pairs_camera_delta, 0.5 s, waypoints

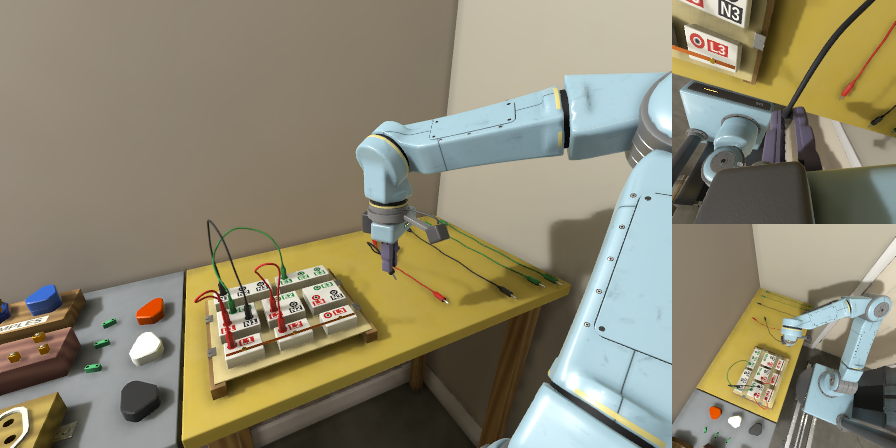R 95 71 554, 7 92 39, 55 -36 75, 10. Camera 426, -4 -91 -41

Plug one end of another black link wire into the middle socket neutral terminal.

position x=-119 y=+13 z=-10 rotation rx=+9.6 ry=-21.1 rz=+12.8 grip=-10
